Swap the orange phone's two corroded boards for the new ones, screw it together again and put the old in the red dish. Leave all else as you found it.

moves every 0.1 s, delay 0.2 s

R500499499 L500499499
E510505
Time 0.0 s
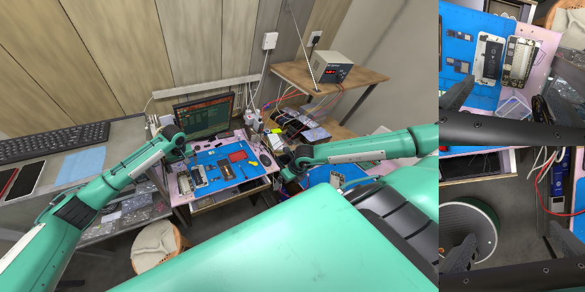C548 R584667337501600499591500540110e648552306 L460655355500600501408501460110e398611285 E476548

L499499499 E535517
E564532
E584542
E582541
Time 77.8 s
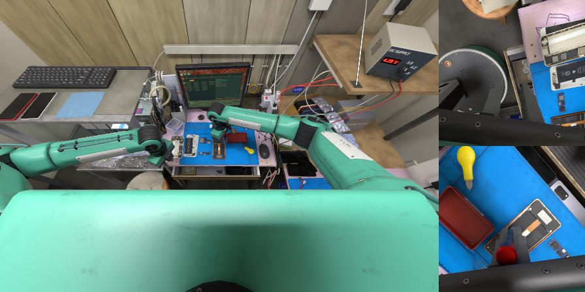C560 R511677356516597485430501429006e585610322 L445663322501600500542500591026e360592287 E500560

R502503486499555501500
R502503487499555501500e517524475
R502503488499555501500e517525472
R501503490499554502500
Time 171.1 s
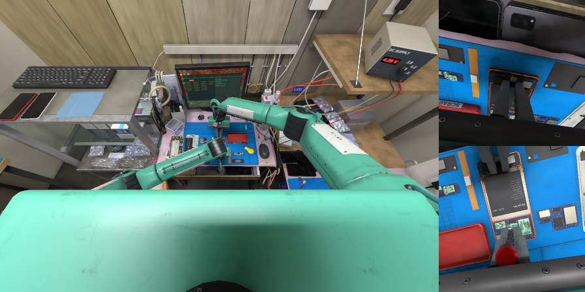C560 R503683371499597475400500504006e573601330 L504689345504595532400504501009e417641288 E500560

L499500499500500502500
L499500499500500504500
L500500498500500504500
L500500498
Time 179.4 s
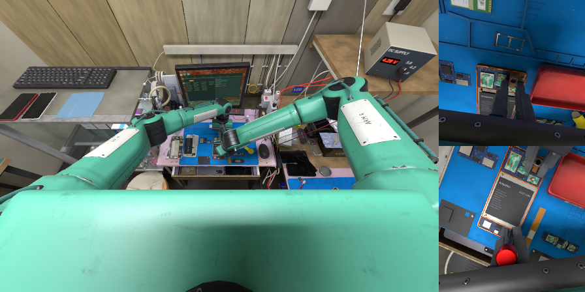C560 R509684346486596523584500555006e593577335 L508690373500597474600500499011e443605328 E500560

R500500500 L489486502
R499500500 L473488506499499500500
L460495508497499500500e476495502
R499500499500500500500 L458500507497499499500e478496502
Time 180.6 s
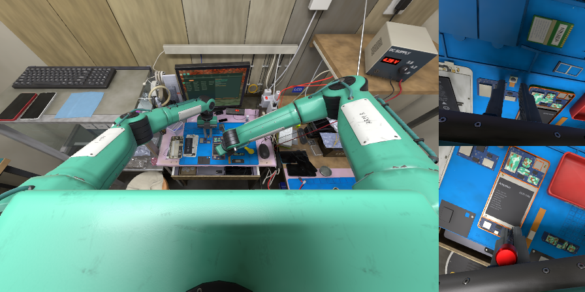C560 R509683346486597522584500555006e593577334 L487691377500595469600500501019e431604327 E500560

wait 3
L500494499
L501490499502500500500
L507487497508501500500
L516488493515501500482
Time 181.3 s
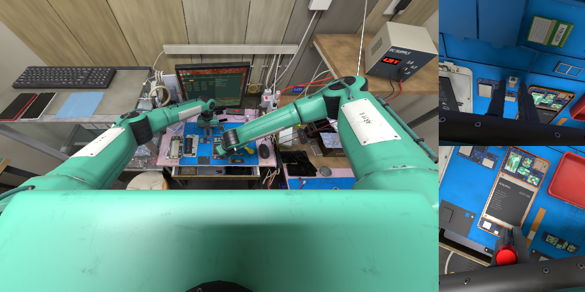C560 R509683346486597522584500555006e593577334 L487689378500595470600500501018e429604328 E500560

L526493490524501500500
L532498488530501501500
L530500488526501500500
L522499491519500499500
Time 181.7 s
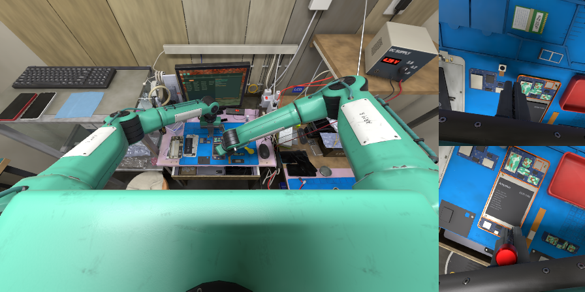C560 R509683346486597522584500555006e593577334 L496686375499600496600501500000e421603327 E500560

L511499496510500499500
hold
hold
L500499499500500500500
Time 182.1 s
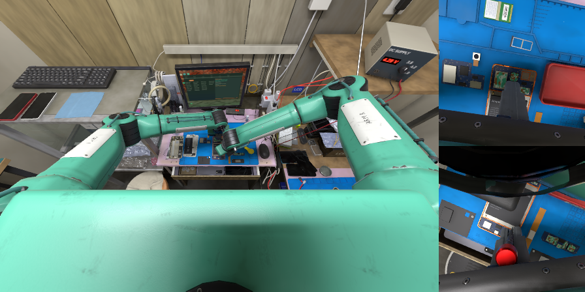C560 R509683346486597522584500555006e593577335 L503686372500598520600500499000e421604326 E500560

hold
L500500499
L501505499
R500500499500501500500 L502510499500501500500
R500502499 L501512500
R501503498 L500509500
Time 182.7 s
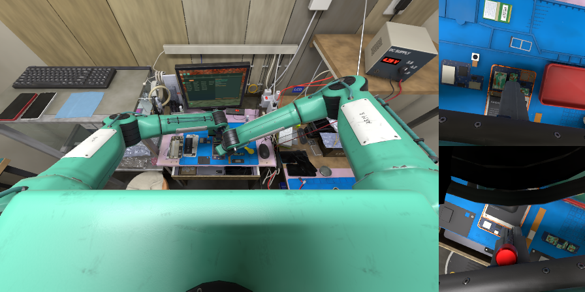C560 R509683346486597522584500555006e593577334 L504687372500598520600500499000e422605326 E500560

R501505498 L500507499
R502507498 L500504499
L500502499
L500501499500500500510
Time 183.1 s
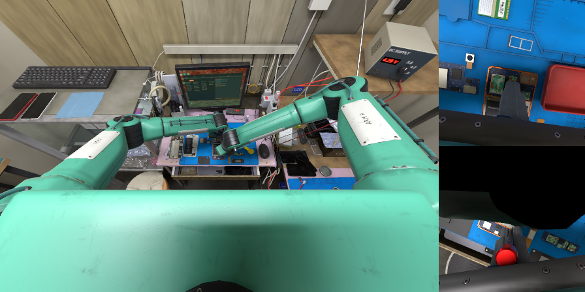C560 R509683346486596523584500554006e593577335 L504691372500598520600500499000e423606325 E500560

L500501499500500500509
hold
hold
hold
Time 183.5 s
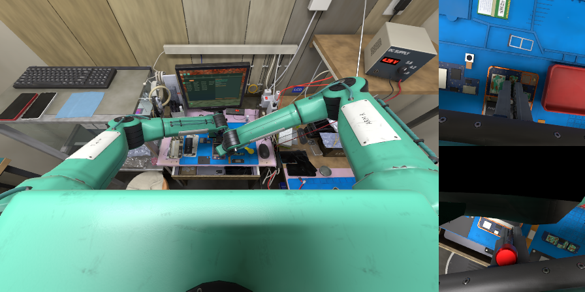C560 R509683346485596523584500554006e593577335 L504691373500598520600500499004e423607326 E500560

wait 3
L500499499
L500498499
L500497499
L500496499
hold
hold
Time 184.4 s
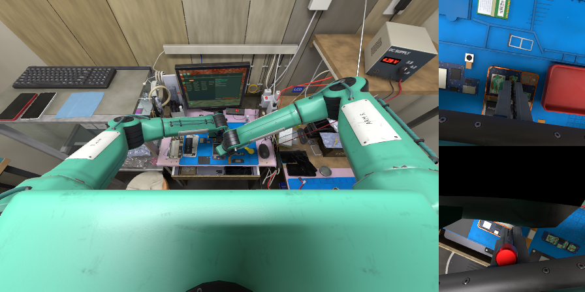C560 R509683346485596523584500554006e593577334 L504691372500598520600500499004e423606326 E500560

L500499500
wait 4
L500499500
hold
hold
hold
R500503499 L497493498e497494503
R500500499 L493487494
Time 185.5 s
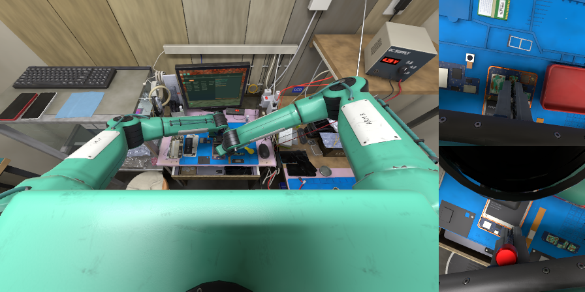C560 R509683346485596523584500554006e593577335 L504690373500598520600500499004e423606326 E500560

L482489486
R500500499 L471495477
L465498473500499500500
L465499472
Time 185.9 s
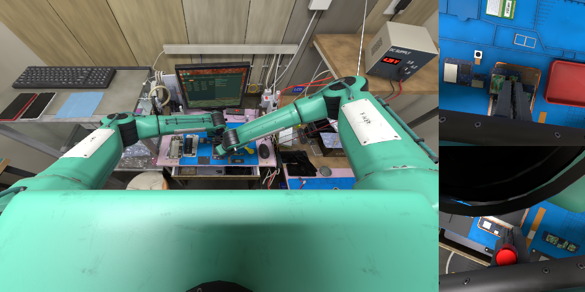C560 R509683346486597522584500554006e593577334 L499687368500598520600500498004e413603324 E500560

L470502475
L476505479
L485509487
L494511495
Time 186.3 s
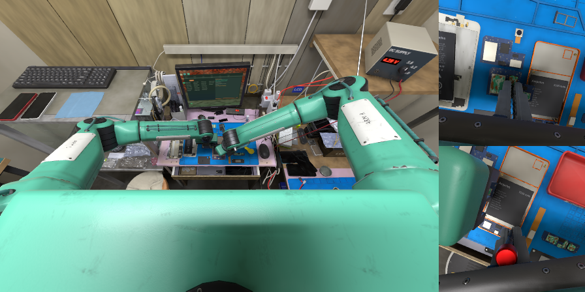C560 R509683346486597522584500554006e593577334 L485687358500598520600500499004e400603319 E500560

L499509499
L500505499
L500502499
L500500499500499500500
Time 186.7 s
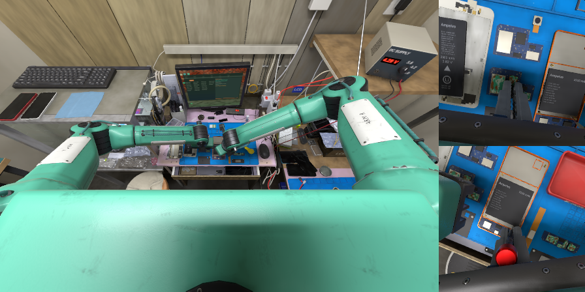C560 R509683346486597522584500554006e593577334 L482691356500598520600500499004e399605318 E500560

hold
L501499499500500500495
hold
hold
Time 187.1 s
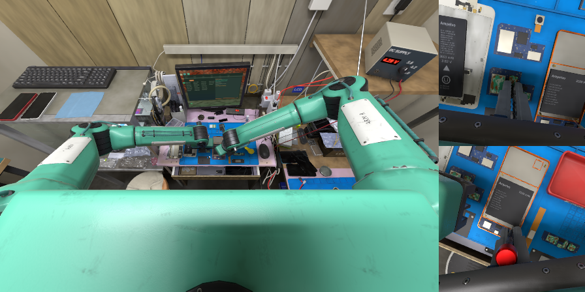C560 R509683346486597522584500554006e593577334 L482692355500598520600500500004e399605318 E500560

hold
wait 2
L500495500
L500491501
L500487506
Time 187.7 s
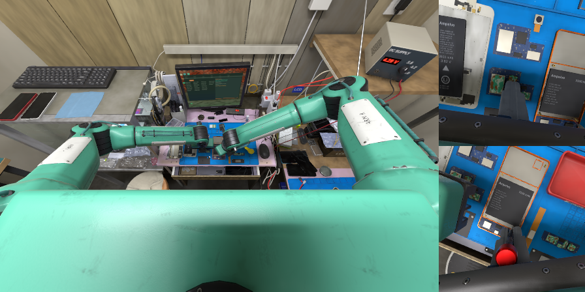C560 R509683346486597522584500554006e593577334 L483691356500598520600500500000e399605318 E500560

L500486513
L500490524
L501496531
L501500527
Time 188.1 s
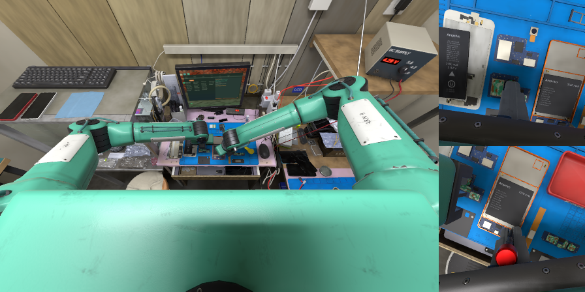C560 R509683346486597522584500554006e593577335 L483686362500598520600500500000e400602320 E500560

L500500519
L500499510
hold
hold
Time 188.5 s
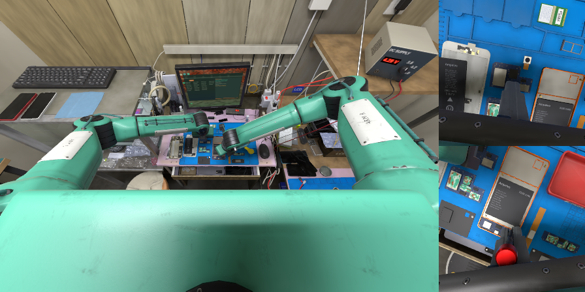C560 R509683346486597522584500554006e593577334 L483686371500598520600500500000e403601322 E500560

hold
hold
L500505500500501500500
L501510501
L501511500
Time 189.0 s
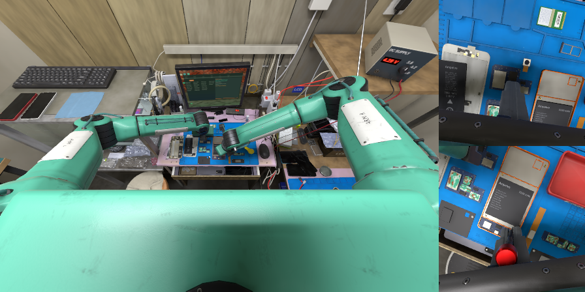C560 R509683346486597522584500554006e593577334 L483687371500598520600500499000e403601322 E500560

L500509500
L500506499
L500504499
L500502499
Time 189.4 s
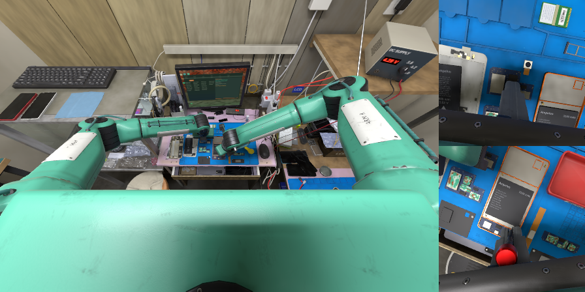C560 R509683346486597522584500554006e593577334 L483692371500598520600500499000e405603321 E500560

L500501499501500500510
L500501499500500500509
hold
L500502499500500500500
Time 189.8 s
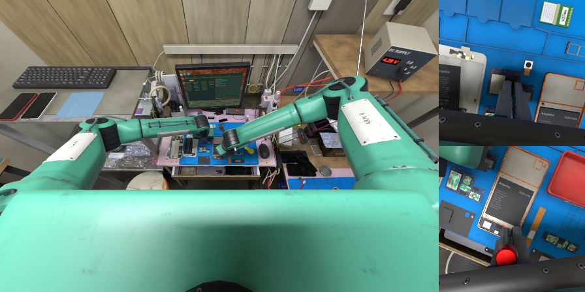C560 R509683346486597522584500554006e593577335 L483692371500598520600500499005e405603321 E500560

L501500499
L504494499
L510488500
L524488501
L538493501
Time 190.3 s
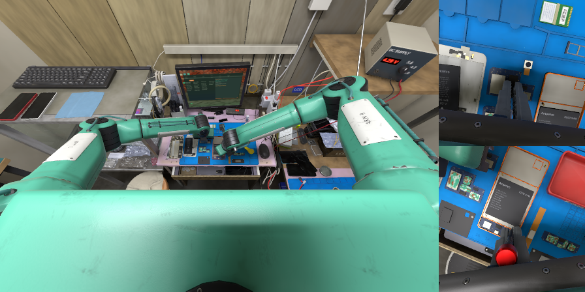C560 R509683346486597522584500554006e593577334 L484690371500598520600500499004e406603322 E500560

L542496501
L536498501500501501500e534501509
L525501500e525500506
L513503500
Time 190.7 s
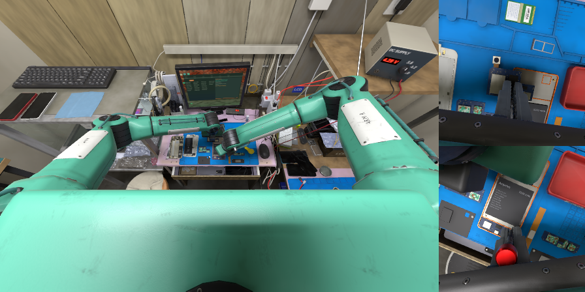C560 R509683346486597522584500554006e593577334 L499688372500598520600500499004e419604326 E500560

L505502499
L501500499
hold
hold
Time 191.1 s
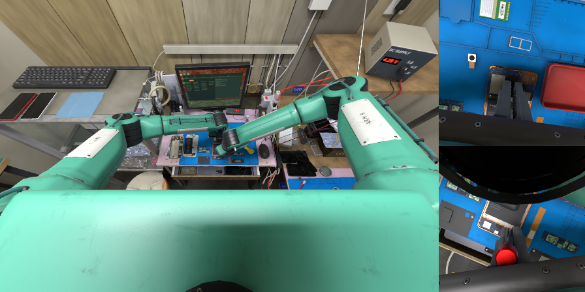C560 R509683346486597522584500554006e593577334 L504689372500598520600501498004e423604326 E500560

R500501499 L500501499500500497500
L501502498500501495500
R500502499 L500503498500501496500
L499502499
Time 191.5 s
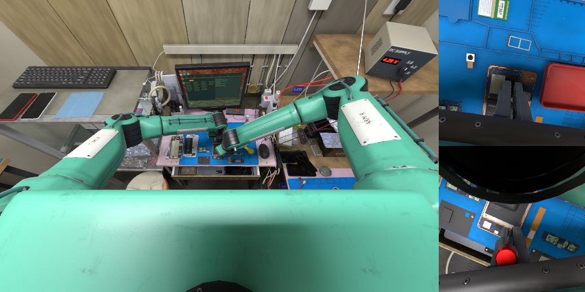C560 R509683346486597522584500554006e593577334 L504690372503598520600497498004e421605326 E500560

L499501499
L499500499
L499500499500500502500
L499500500500500504500
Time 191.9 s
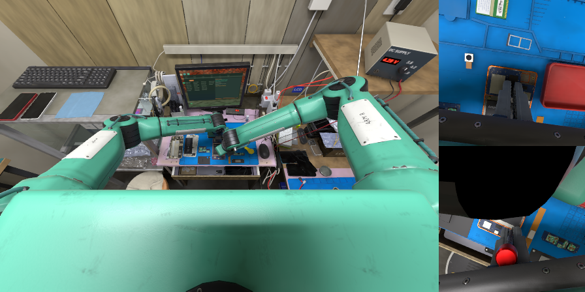C560 R509683346486597522584500554006e593577334 L504691372505598520600496497004e420605325 E500560

L500500500500500504500
L500500501
L500500501
L500500500
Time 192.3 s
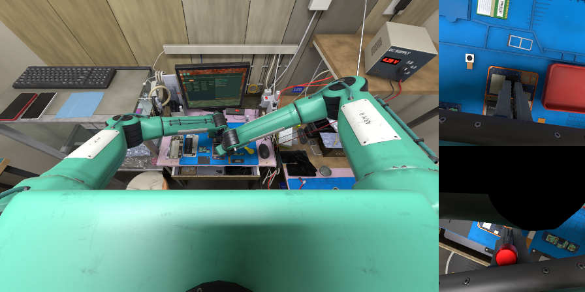C560 R509683346486597522584500554006e593577334 L504691372500598520600500497004e423605326 E500560

L500501500
L500502500
L500502499
L500502499
hold
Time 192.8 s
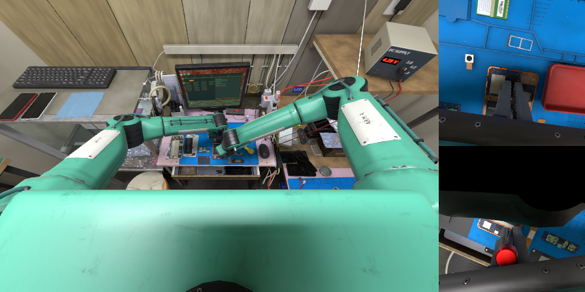C560 R509683346486596522584500554006e593577335 L504691372500598520600500497004e423605326 E500560

hold
L500501499
L500500499
hold
L500500499501500500495
hold
L500500499500500500500
hold
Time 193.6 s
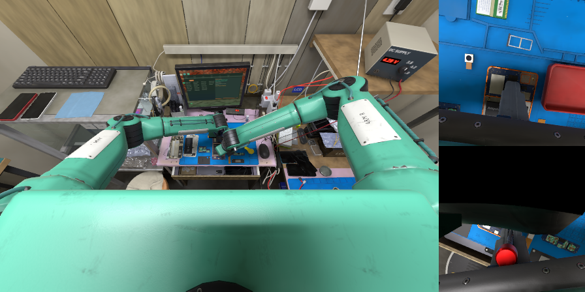C560 R509683346486597522584500554006e593577335 L504691372500598520600500497000e423605326 E500560

L500499499
L500495499
L498491499499500500500
L491487502494500500500
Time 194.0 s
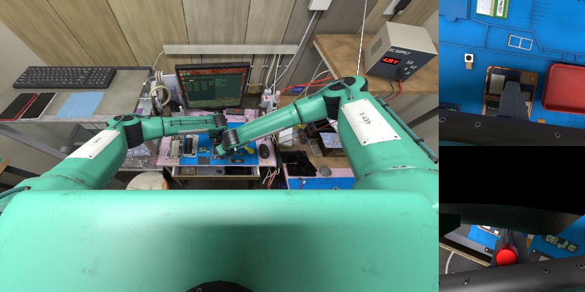C560 R509683346486597522584500554006e593577334 L504691372500598520600500497000e423605326 E500560

L483486505487499500516
L472490510478498500500
L466495511472499500500
L470497509475499500500
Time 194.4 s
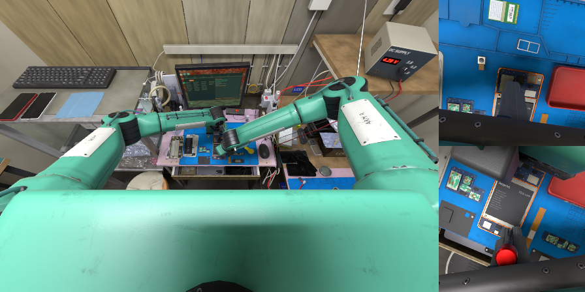C560 R509683346486596522584500554006e593577335 L497686374500600502600500499016e421602327 E500560

L479497505482499500500
L490498502491500500500
L496499500497500500500
L499499499
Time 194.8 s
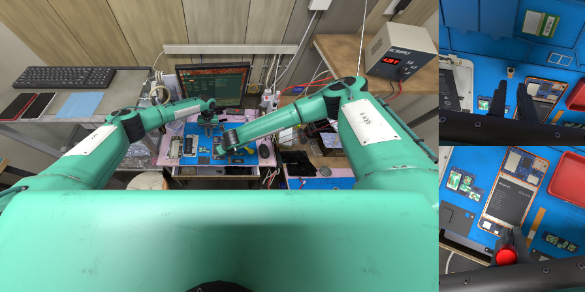C560 R509683346486597522584500554006e593577334 L488686377500597475600500500016e425601328 E500560

hold
L500500500
L500502499501497500500
L499504499501494500500
L499506499500495500500
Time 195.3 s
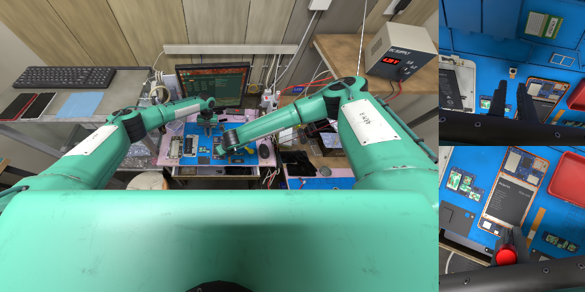C560 R509683346486597522584500554006e593577334 L488686378500597474600500500016e425602328 E500560

L499508499
L500509499
L500508499
L501505499
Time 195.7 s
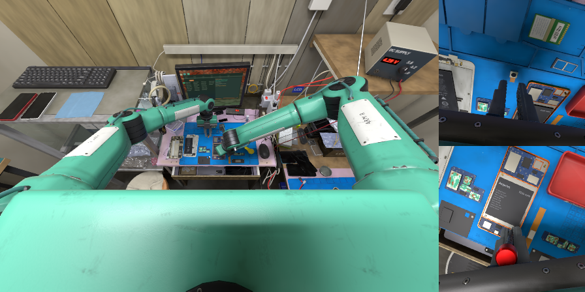C560 R509683346486597522584500554006e593577334 L487689378502597474600500506016e426604327 E500560

L500503499
L500502499
hold
hold
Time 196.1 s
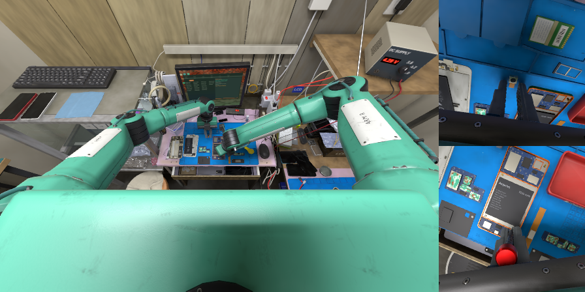C560 R509683346486597522584500554006e593577334 L487691378502597474600500506016e427605327 E500560

L499499499500500500493
hold
L500499499
L500499499500500500496
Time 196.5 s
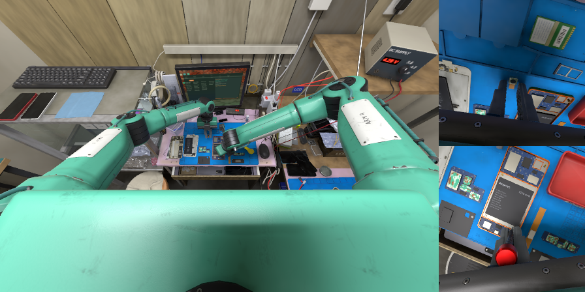C560 R509683346486597522584500554006e593577334 L487692378502597474600500506011e427605327 E500560

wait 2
L501498499
L504492498
L509486497500501500500
L524488495500503500500
L538494492500504500500e530497505
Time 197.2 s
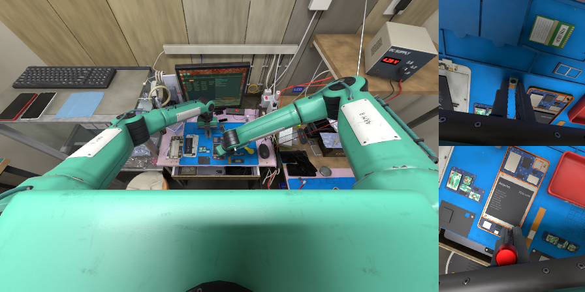C560 R509683346486597522584500554006e593577334 L489690377501597474600500505011e427604328 E500560

L542498490500504500500e535498504
L536499491501504500500
L525502493
L514505496500501500500
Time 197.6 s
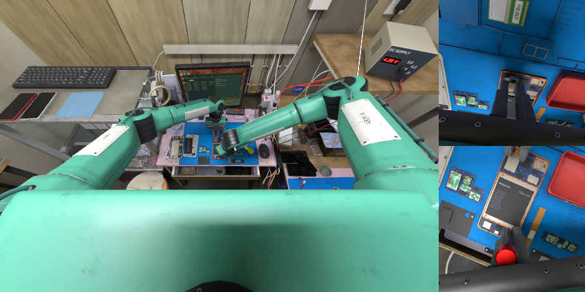C560 R509683346486596522584500554006e593577334 L503687374500597474600500500011e439603329 E500560

L505504498
hold
hold
hold
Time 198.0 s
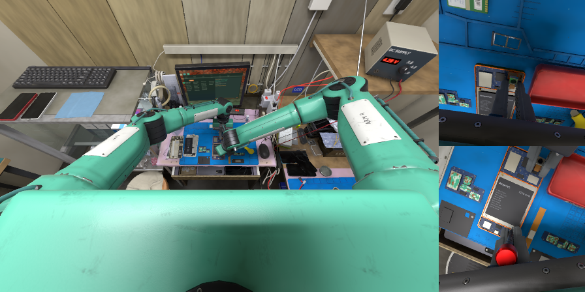C560 R509683346486596522584500554006e593577334 L509689373500597474600500498011e443604328 E500560

hold
L499501499496500496500
L499503499492499493500
L498504500493498494500
L499503499
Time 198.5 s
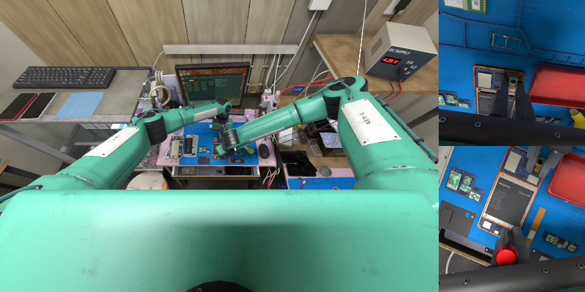C560 R509683346486596522584500554006e593577334 L509690373505595469600495499011e444605328 E500560

L500501499500500500500
L499501499
L499501500
L498501500
